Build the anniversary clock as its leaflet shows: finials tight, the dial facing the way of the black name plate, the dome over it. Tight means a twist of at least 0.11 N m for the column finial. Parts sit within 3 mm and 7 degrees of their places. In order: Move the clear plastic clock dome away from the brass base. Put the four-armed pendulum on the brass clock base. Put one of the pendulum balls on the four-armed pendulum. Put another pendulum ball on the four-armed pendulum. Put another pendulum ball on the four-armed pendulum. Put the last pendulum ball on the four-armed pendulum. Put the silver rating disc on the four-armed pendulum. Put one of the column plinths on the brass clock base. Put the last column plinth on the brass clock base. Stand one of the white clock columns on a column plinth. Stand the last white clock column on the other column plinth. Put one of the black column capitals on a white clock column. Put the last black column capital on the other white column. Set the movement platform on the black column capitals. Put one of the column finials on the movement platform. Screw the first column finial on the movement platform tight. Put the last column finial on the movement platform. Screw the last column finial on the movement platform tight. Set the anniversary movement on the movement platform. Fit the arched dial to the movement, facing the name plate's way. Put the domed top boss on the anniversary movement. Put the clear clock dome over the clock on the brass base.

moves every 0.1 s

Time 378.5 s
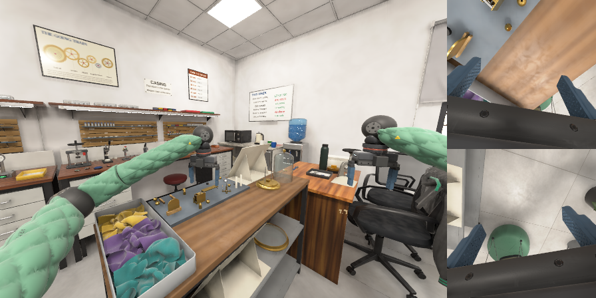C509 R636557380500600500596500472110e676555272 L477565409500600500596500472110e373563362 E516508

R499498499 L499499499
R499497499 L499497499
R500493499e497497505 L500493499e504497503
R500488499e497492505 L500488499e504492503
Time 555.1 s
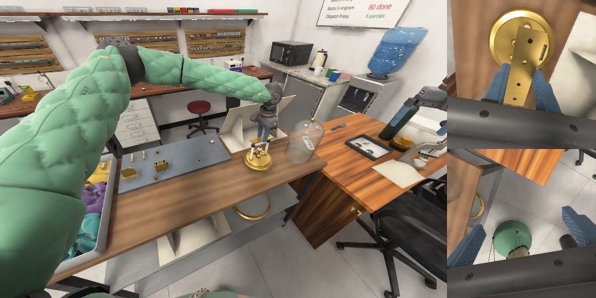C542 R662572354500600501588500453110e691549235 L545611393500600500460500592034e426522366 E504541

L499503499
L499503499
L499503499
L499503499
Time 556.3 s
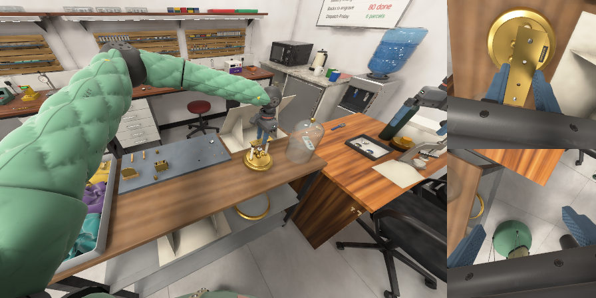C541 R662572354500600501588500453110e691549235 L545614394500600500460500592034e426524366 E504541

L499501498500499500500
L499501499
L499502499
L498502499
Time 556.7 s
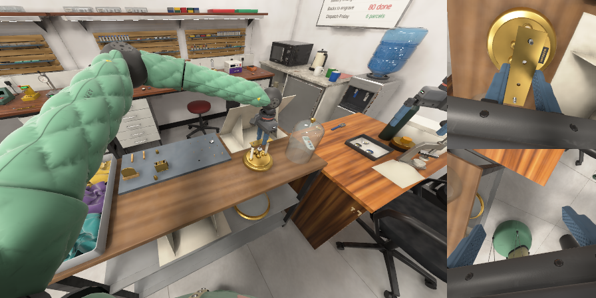C541 R662572354500600501588500453110e691549235 L545615393499600500459500591034e426524366 E504541

hold
hold
hold
L499498499
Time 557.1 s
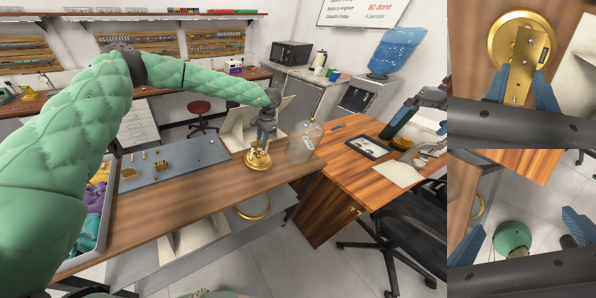C541 R662572354500600501588500453110e691549235 L545616394499600500459500591034e426524367 E504541

L499496499500501499500
hold
L498497499
L499499499
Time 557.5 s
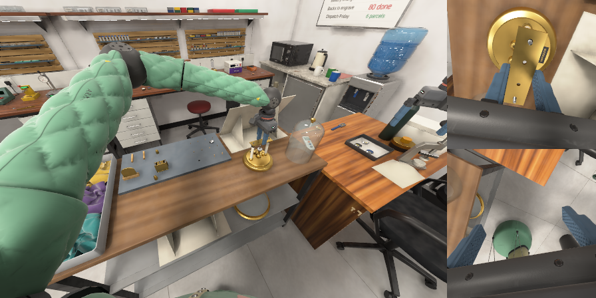C542 R662572354500600501588500453110e691549235 L545615393500600500460500592034e426524366 E504541

L499500499
L499500499
L499500499
hold
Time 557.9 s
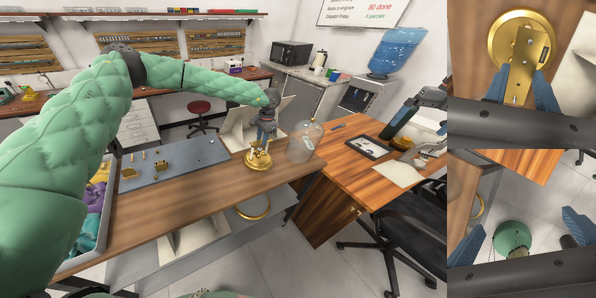C541 R662572354500600501588500453110e691549235 L545616394501600500460500592034e426525367 E504541

hold
L498500499501500499500
hold
L498499499501500499500
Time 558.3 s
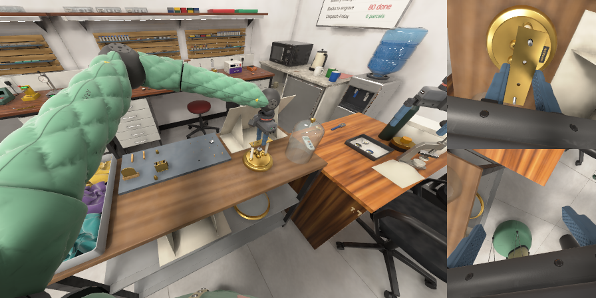C541 R662572354500600501588500453110e692549235 L545616394502600501460500592034e425525367 E504541

hold
hold
L499499499500500500514
L499499499500500500510
hold
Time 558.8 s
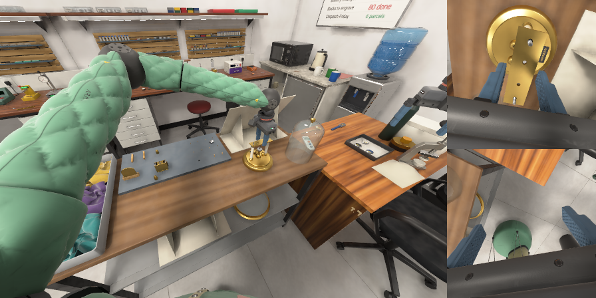C541 R662572354500600501588500453110e691549235 L545616394502600501460500592048e425525367 E504541

hold
L499497499
L498489498
L495480498500498500500
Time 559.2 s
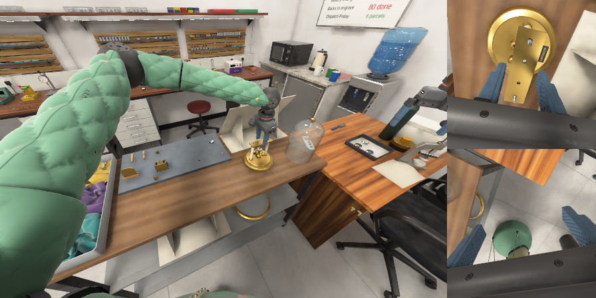C542 R662572354500600501588500453110e691549235 L545614393502600501460500591044e424524366 E504541

L481473494500495500500
L466472490500492500488e474484493
L454482487500490500500e464487491
L448493486500489500500e460492490
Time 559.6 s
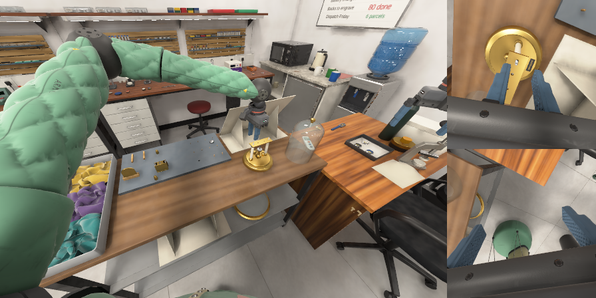C541 R662572354500600501588500453110e691549235 L531606390502600502449500586032e412517363 E504541

L446503486499489500500
L447506486499489500500
L447510485499490501500
L448510485500490501500
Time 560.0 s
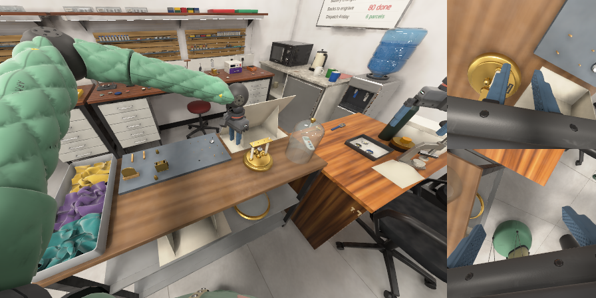C541 R662572354500600501588500453110e692549235 L509609384501600501436500577032e392516357 E504541

L447510485500490501500e460504485
L447510485500490500500e461505483
L447509485499490500500e460506481
L447510486499490500500e461509480
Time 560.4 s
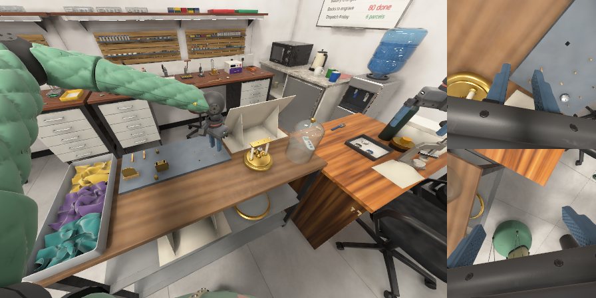C541 R663572354500600501588500453110e692549235 L487614379501600501426500567032e372518349 E504541

L448510486500490501500e460507478
L448511486500489501500e462510477
L448510486499489500500e462511474
L447510485499490500500e461512471
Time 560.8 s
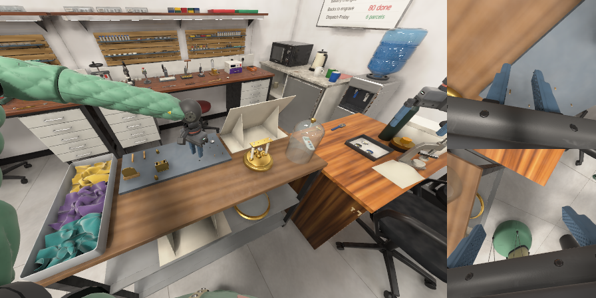C541 R663572354500600501588500453110e692549235 L466618373501600501416501554032e354521337 E504541

L448509485500490501500e462512470
L448510485500490501500e463512468
L447511485500490500500e464514465
L448511486499490500500
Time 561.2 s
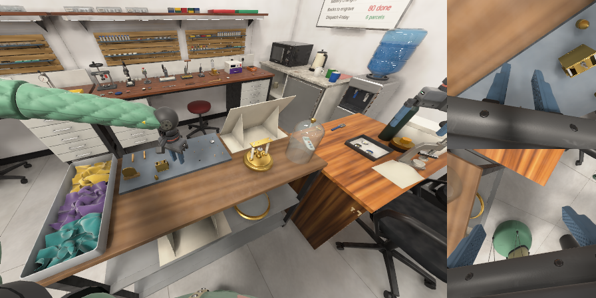C541 R663572355500600501588500453110e693549235 L444623368501600501409500542032e336526322 E504541

L448510486499490500500e465526461
L448511486500490501500e466532459
L449513486500490501500
L454515487500490500500
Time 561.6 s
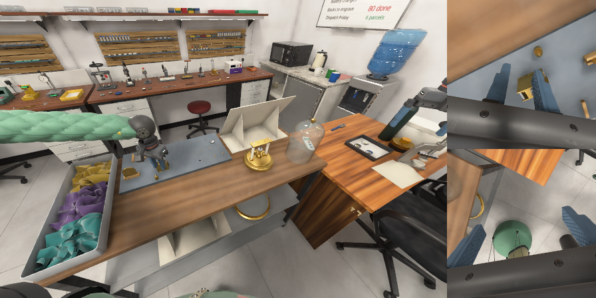C541 R663572355500600501588500453110e693549235 L423629363500600500404500528032e320537302 E504541

L470516491500493500500
L487515496
L497509499500499501500
hold
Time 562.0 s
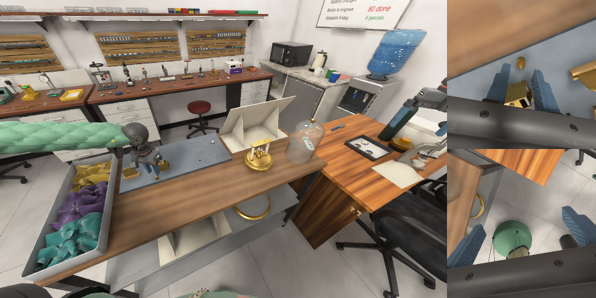C541 R663572355500600501588500453110e693549236 L418634361500600500403500523032e316542296 E504541

L499499500500500500500
hold
hold
L499506499
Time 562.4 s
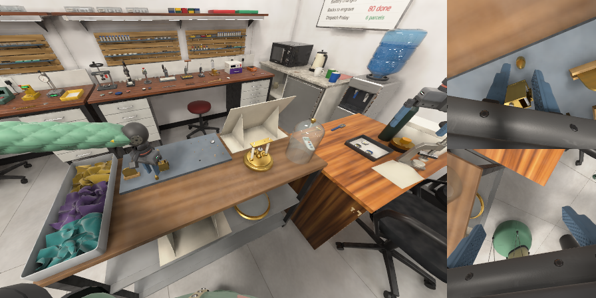C541 R663572355500600501588500453110e693549235 L418634361500600500403500523032e316542296 E504541

L499513499
L499519499e503512508
L499521499e503513508
L499518499e503509508
